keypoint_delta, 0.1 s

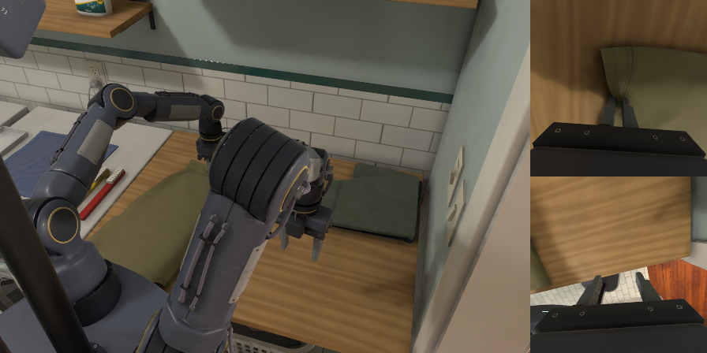R 69 726 638, -1 100 0, 89 0 -46, 60. L -173 910 1124, -3 100 -8, -30 -8 -95, 11. Base. Camera 927, 0 64 77, 100 1 0

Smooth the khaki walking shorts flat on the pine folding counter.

R500500500 L500503498500500503497500494
